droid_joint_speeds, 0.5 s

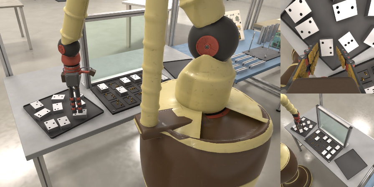R joints -44 28 40 89 0 23 -36, 412 367 67, 0 0 -100, 98 -17 0, 52. Torso joints 358. Base. Camera -433 364 648, 80 -28 -54, -31 -95 4

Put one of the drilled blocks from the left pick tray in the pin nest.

[0.00, 0.01, 0.01, 0.00, -0.02, -0.02, -0.03, 0.60, 0.000, 0.000, 0.000, 0.000]
